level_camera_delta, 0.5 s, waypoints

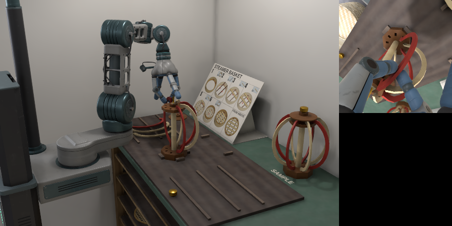R -20 518 1572, 6 96 -28, 92 6 39, 3, tips 0 -9 158, 115 0 145, 0 13 157, -119 0 143. Base. Camera 753, -1 35 94, 100 2 0

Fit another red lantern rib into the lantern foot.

R497503500500500500497t500503499i500500500m500497499r500500500 B500500500
